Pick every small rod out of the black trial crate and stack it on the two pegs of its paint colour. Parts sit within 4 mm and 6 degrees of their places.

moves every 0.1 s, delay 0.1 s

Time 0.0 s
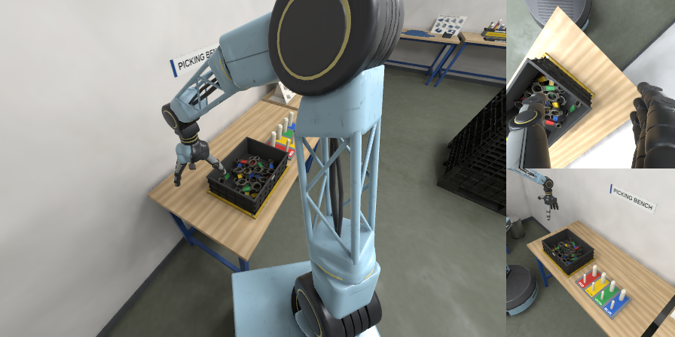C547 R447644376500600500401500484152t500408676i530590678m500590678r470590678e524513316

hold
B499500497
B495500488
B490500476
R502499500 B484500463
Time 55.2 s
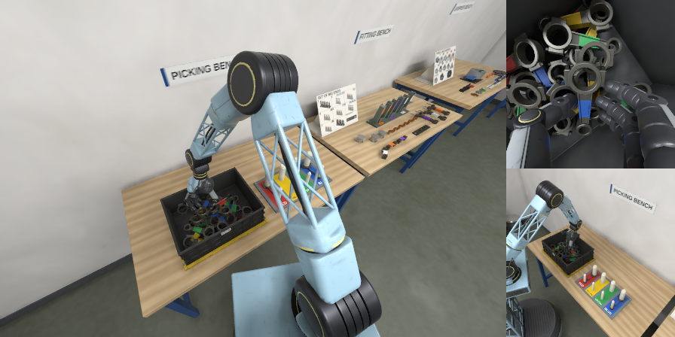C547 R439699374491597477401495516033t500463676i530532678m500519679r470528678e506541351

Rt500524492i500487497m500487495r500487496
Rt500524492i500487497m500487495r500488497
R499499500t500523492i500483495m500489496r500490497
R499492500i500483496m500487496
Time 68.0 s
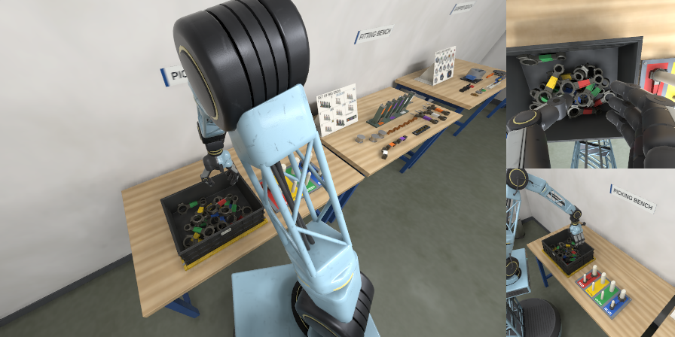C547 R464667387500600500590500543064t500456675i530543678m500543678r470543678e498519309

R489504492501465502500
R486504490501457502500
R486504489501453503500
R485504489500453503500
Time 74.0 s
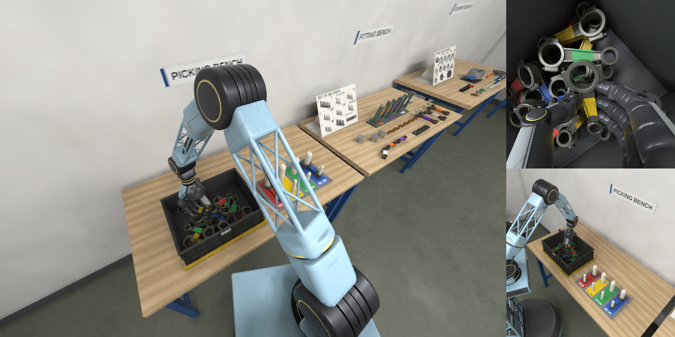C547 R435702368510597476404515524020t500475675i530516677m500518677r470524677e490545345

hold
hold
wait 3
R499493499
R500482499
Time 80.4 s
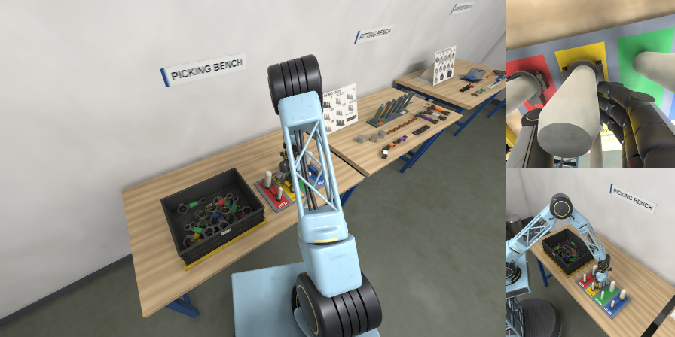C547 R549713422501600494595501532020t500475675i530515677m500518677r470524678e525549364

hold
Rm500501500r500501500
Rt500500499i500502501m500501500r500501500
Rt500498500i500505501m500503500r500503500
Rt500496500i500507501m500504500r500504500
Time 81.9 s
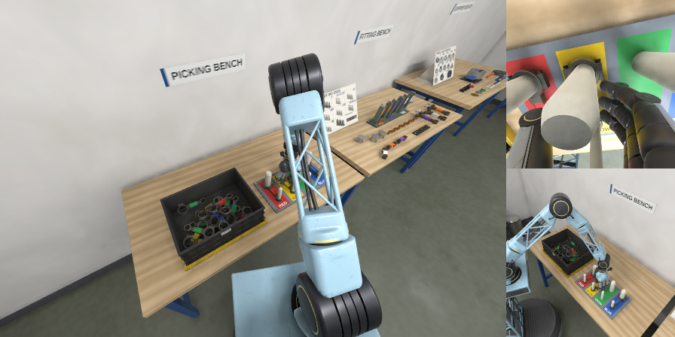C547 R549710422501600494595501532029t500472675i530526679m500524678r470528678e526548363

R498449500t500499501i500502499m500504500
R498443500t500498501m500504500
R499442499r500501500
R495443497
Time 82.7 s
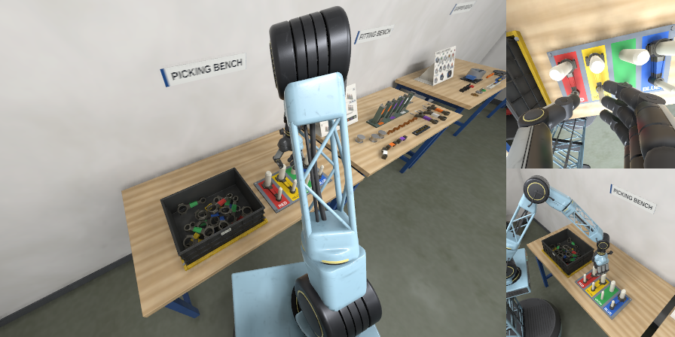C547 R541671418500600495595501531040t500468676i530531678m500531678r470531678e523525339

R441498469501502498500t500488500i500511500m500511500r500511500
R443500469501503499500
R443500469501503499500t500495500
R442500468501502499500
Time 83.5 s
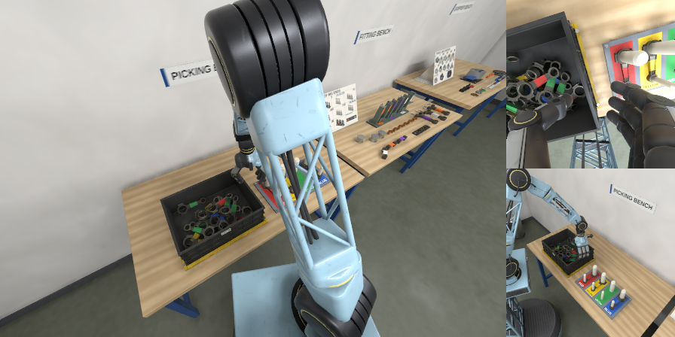C547 R494670392505600499597495524064t500455676i530543678m500543678r470543678e505518314

R444501469501502499500
R447506471501502500500
R451512474501502500500
R460516479
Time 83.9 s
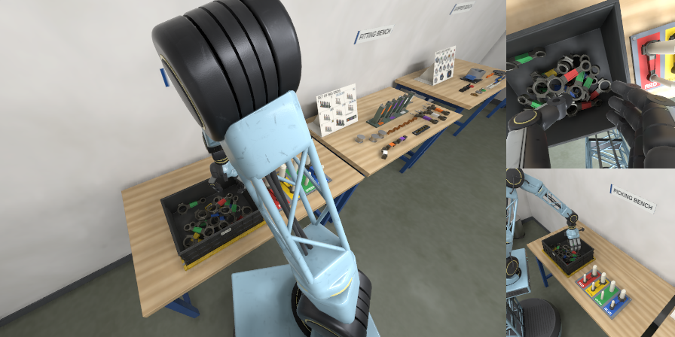C547 R471672379507600501598493521064t500455676i530543678m500543678r470543678e495518304

R470516484500500500500
R483510491
hold
hold
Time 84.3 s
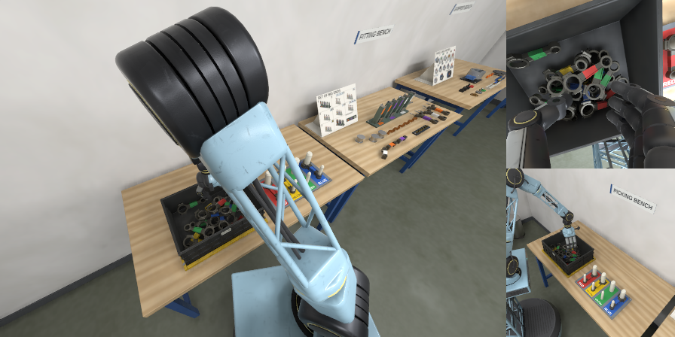C547 R460677374508600502598492520064t500455676i530543678m500543678r470543678e487522302

hold
hold
R500509500501500497500
R500520500501500493500
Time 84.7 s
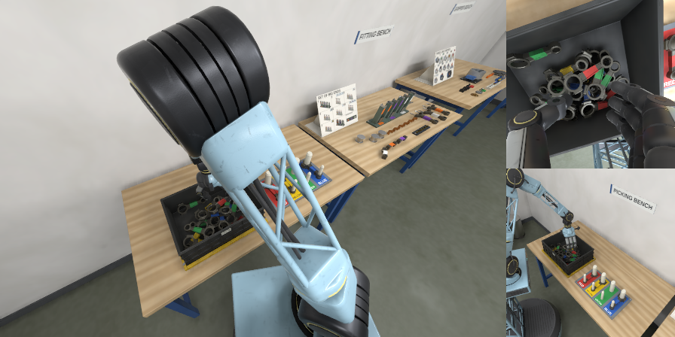C547 R461677374508600502598492520064t500455676i530543678m500543678r470543678e487522302

R498533499502500489500
R498539499503500488500
R500536500502500491500
R500529500501500495500
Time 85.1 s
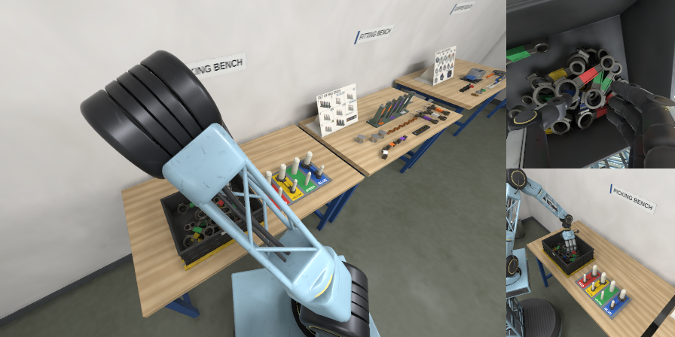C547 R460691373522597504595478520064t500455676i530543678m500543678r470543678e473531302

R498520500
R492514498
R486507497
R484503497
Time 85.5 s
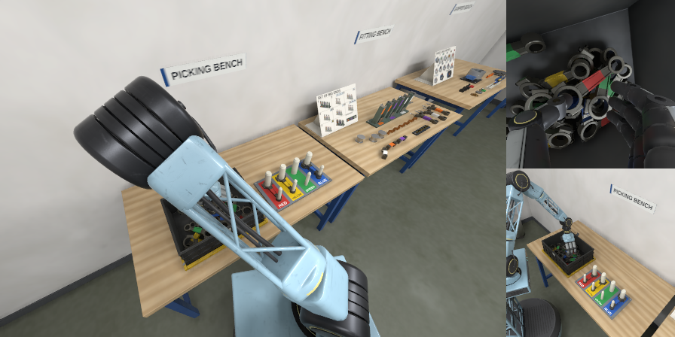C547 R459699373525597504595475519063t500457676i530543678m500543678r470543678e465539304

R487501497
Rt500493501r500499500
Rt500490501r500498500
Rt500488501
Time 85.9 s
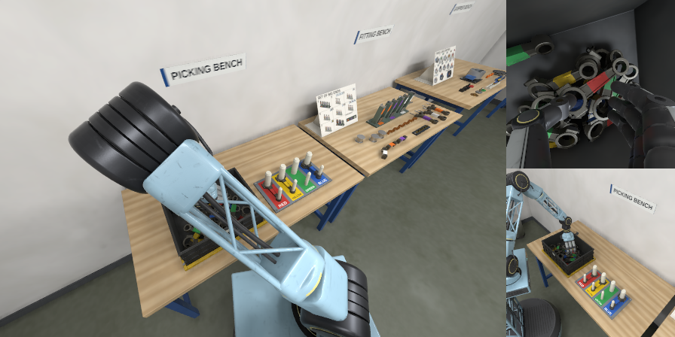C547 R455699373525597504595475519057t500462675i530543678m500543678r470545678e463540303

R496501498t500487501r500497500
R492501497t500485501
R488501496t500484501r500497500
R485501496t500484501
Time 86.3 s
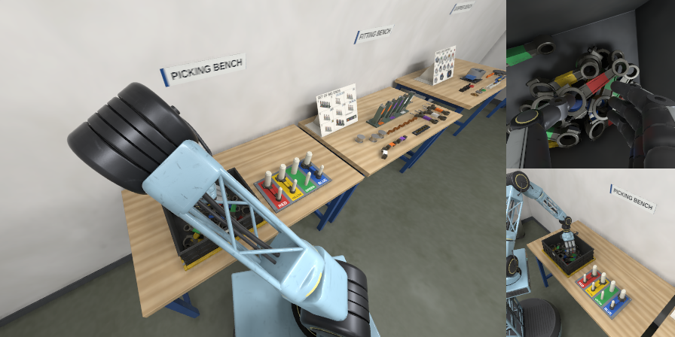C547 R454699372525597504595475519061t500458675i530543678m500543678r470544678e463540302

R487501497r500499500
Rt500491501r500501500
hold
hold
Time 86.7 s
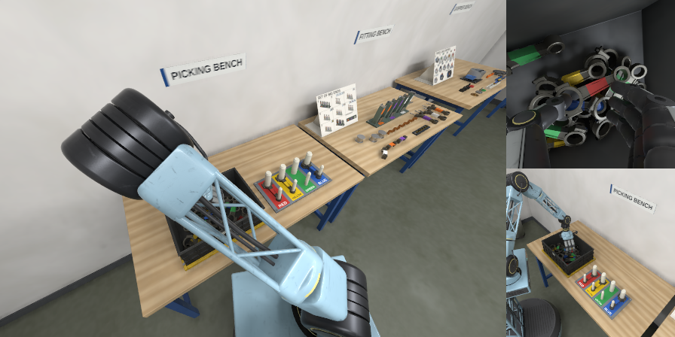C547 R450699371525597505595475519066t500454676i530543678m500543678r470542678e461542301

R497500499t500491501
R497498499
R497489499
R497477499
R498462499t500493500
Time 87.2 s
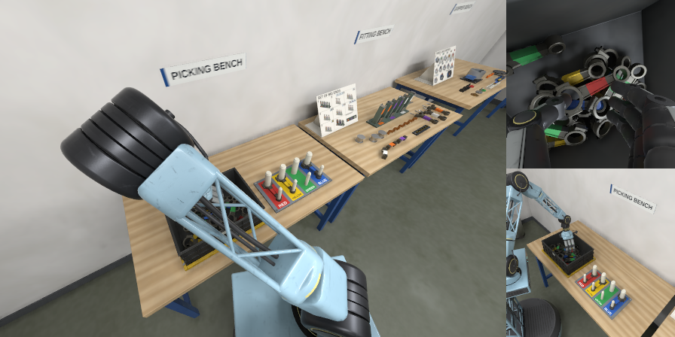C547 R450697371525597505595475519067t500453676i530543678m500543678r470543678e462541300

R500453500500498500500t500501500
R501455501499488501500t500507499
R501463501498476502500
R500475500497466503500t500506499
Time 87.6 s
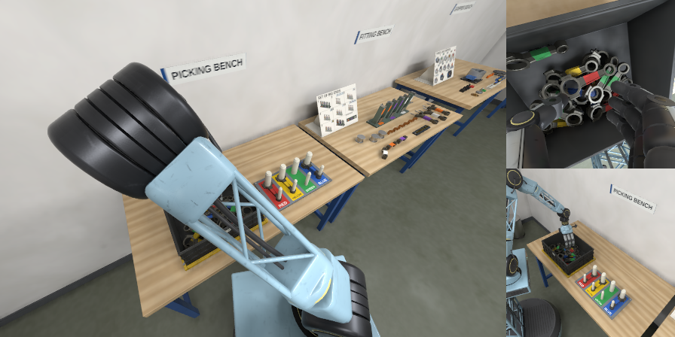C547 R449681371523597506594476525071t500449676i530543678m500543678r470543678e471531295

R500486500497460504500t500503500
R500494500496457504500
R500497501495457503500
R500498501495457502500
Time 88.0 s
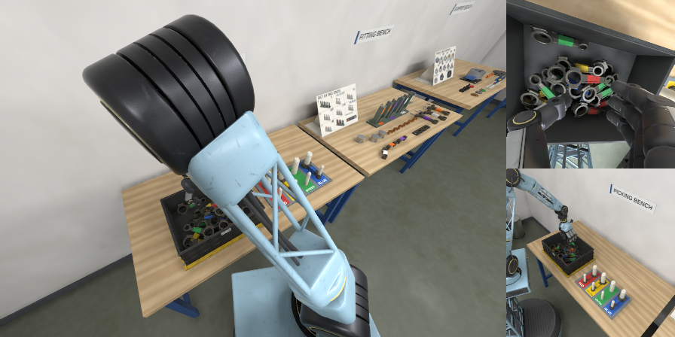C547 R449674371513598512568482571066t500454676i530543678m500543678r470543678e485522297

R499500500494457502500
R499500500494457501500
R499500502494457500500
R498501502494457499500
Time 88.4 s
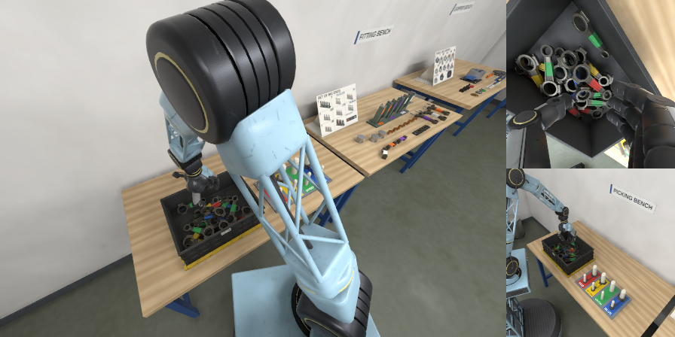C547 R448674371505599509513490599065t500454676i530543678m500543678r470543678e495519305

R497503502494458499500
R498508501495462498500
R498511501496468498500
R498508500498481499500
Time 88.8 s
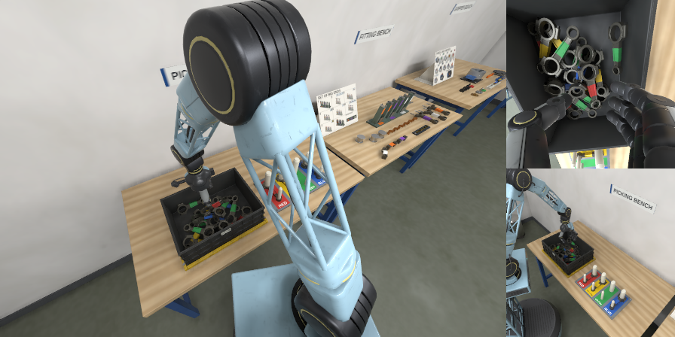C547 R447675372503600504456498590065t500454676i530543678m500543678r470543678e500520314

R499503500499493500500
R500500500500499500500
hold
hold
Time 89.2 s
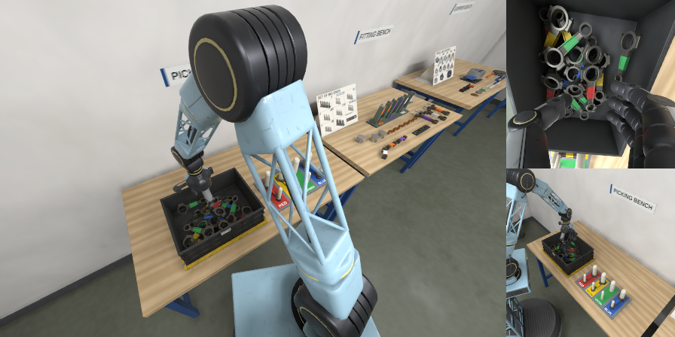C547 R447677372503600502441500580065t500454676i530543678m500543678r470543678e499521317

hold
R498506499500502497500t500498500i500502500m500502500r500502500
R495514498499504494500t500495500i500505500m500505500r500505500
R491524497498507490500
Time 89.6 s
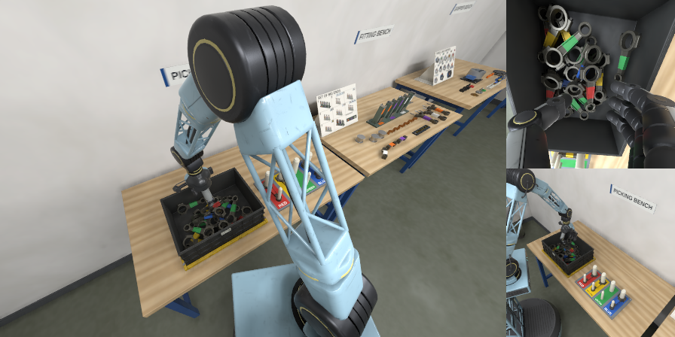C547 R446678372505600502442501581066t500454676i530543678m500543678r470543678e498522317

R489530498497510487500
R488535497497511485500
R488536497497511485500
R492533496497508489500
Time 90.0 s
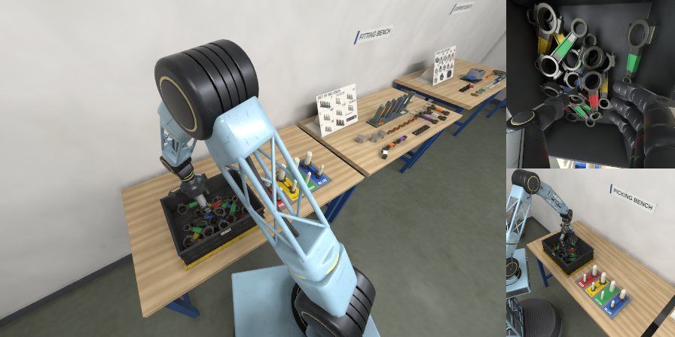C547 R443689371521598497453513587074t500450676i530548678m500547678r470547678e482533321

R497529496498505493500
R500523497499502497500
R501517497
R502509498
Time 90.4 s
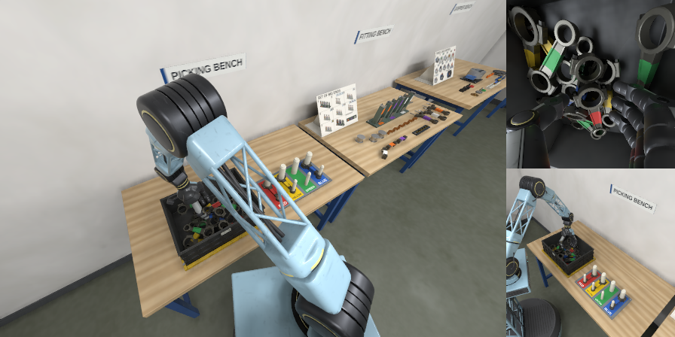C547 R441701369533594491463521590074t500450676i530548678m500547678r470547678e470546325

hold
R502503499
Rr500500501
Rt500502500i500498500m500498500
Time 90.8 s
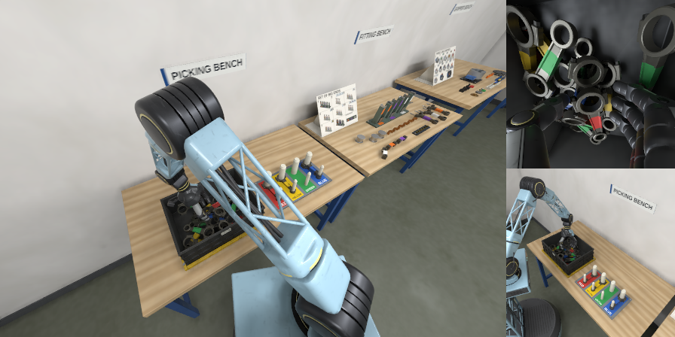C547 R441703369532594492463520591074t500450676i530548678m500547678r470548677e469546325

R502502499t500505500i500495500m500495500
hold
Rt500505500i500495500m500495500
Rt500505500i500501500m500495500
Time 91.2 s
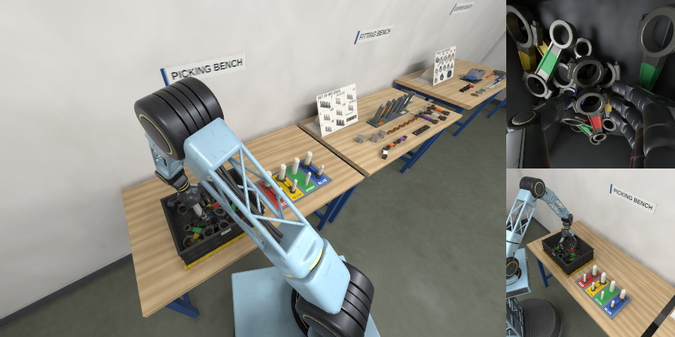C547 R441703369532594493463520591068t500453676i530545678m500544678r470548677e469546325

Rt500499500i500501500m500495500
Rt500505499i500497500m500497500r500497501
Rt500516497i500491499m500492499r500492500
Rt500526494i500486498m500487498r500487499
Rt500527493i500486498m500485497r500485498
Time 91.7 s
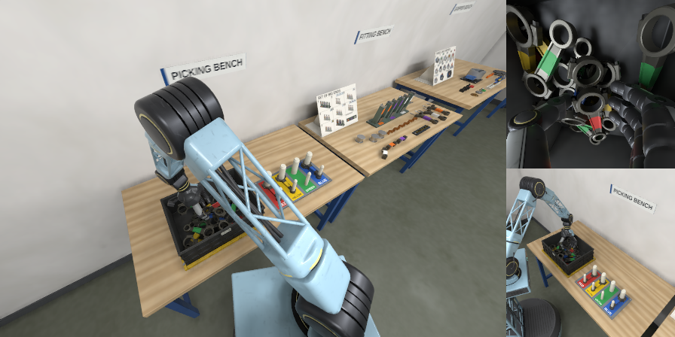C547 R441703369532594493463520591062t500457676i530541677m500542678r470547678e469546325

Rt500526493i500486498m500479496r500483498
Ri500486498m500476496r500483498
Rm500475495
hold
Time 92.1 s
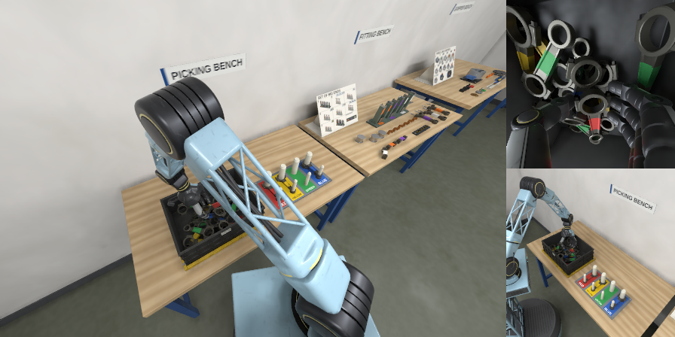C547 R441703369532595493463519591059t500462675i530538677m500544678r470544677e470546325

hold
R503494497
R503485496
R503474497499500501500
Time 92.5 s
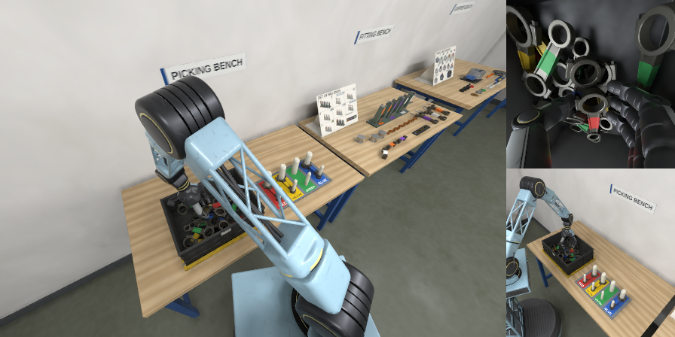C547 R441702369532594492463520591058t500463675i530534677m500545678r470539677e470546325

R503465499499500502500t500524494i500494499m500469494r500492499
R504454500500500504500t500524493m500465492
R505448499501500506500
R506444498502500508500
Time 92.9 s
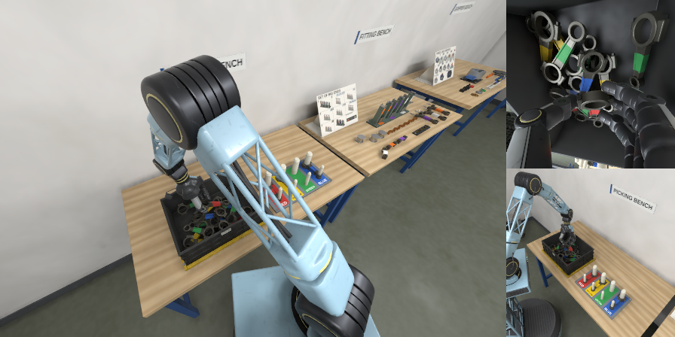C547 R442687369528596493462518591057t500467675i530526676m500547679r470527675e478537321

R506447499502500507500t500520494i500495499m500467493r500498500
R505456500501501506500
R504468500501500504500
R502482500500500502500
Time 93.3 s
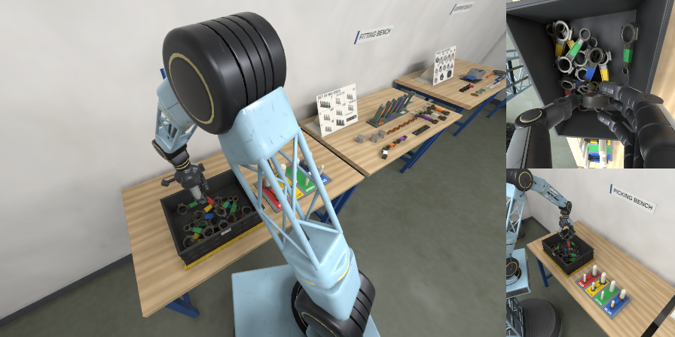C547 R444667368518598495461512591057t500467675i530522675m500547679r470525675e493523313

R501492500
hold
hold
hold
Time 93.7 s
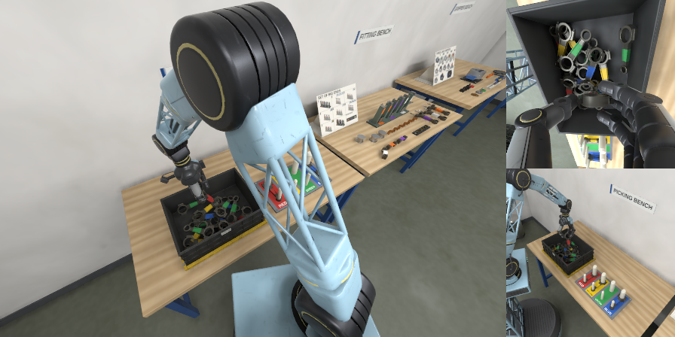C547 R444664368517598495460511591057t500467675i530522675m500548679r470524675e497520311

hold
R501506502502497502500t500515496m500478497
R503513504503493504500t500505499m500491499
R505521506503489506500t500499500m500499500
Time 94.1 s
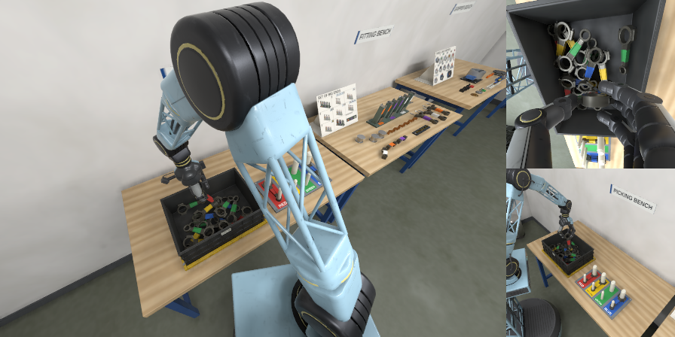C547 R445666369515599497458509590058t500467675i530522675m500548679r470524675e497520311

R505524507503487507500i500501500m500500499r500501500
R505522507503488507500t500499500i500502500m500500499r500502500
R504517505502491506500t500498500i500503500m500501500r500503500
R503510503501495504500t500495500i500508501m500504500r500507501
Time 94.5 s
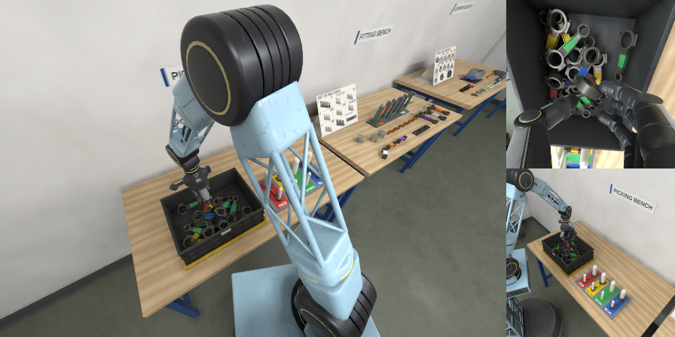C547 R446675372506600502443502582060t500466675i530523675m500548678r470526675e498521315

R501504501t500491501i500515502m500507500r500514502
Rt500491501i500516503r500514502
Ri500512502m500502500
Ri500507501r500505501
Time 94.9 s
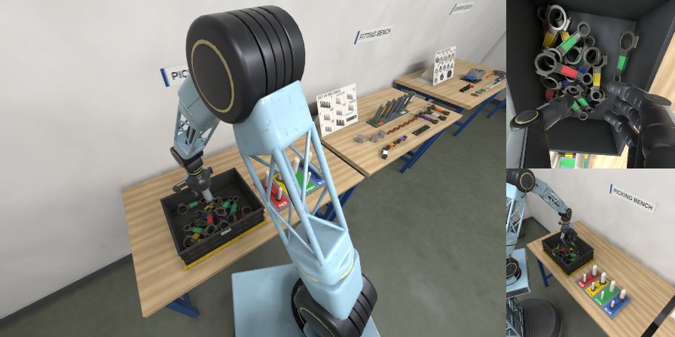C547 R446677372504600503441500581074t500457676i530538677m500555679r470539677e499521316

Rm500498499
Rm500497499r500502500
Rm500497500r500501500
Ri500501500m500497500
Rm500497500
R501500499500498500500m500497500
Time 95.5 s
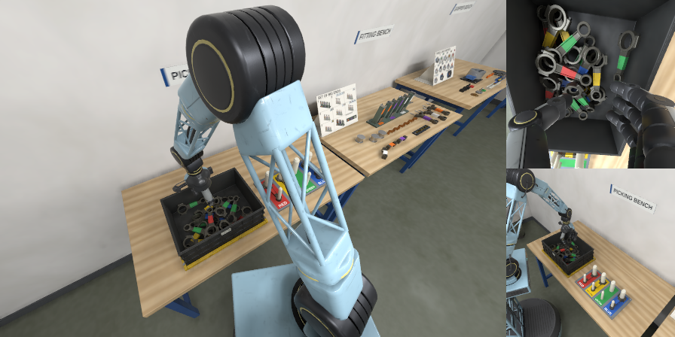C547 R446677372504600503441500581072t500455676i530542678m500551678r470543678e499521316

R502498493500490500500m500497500
R503497486501480501500m500497500
R504495477501469502500m500497500
R505494470501460502500m500497500
